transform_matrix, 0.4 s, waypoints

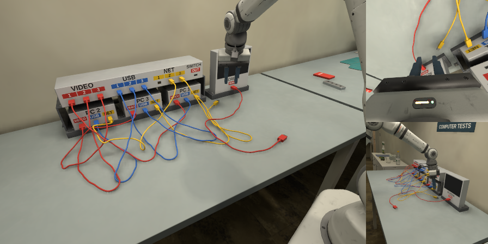R 597 -272 120, 14 -16 -98, 75 66 0, 28. Camera 141 381 412, 65 -55 -53, -67 -74 -5
matrix: -0.647 0.749 0.139 0.597 0.731 0.662 -0.165 -0.272 -0.215 -0.005 -0.977 0.120; gripper: 0.028

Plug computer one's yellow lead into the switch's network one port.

matrix: -0.403 0.910 0.097 0.605 0.884 0.414 -0.215 -0.231 -0.236 -0.001 -0.972 0.106
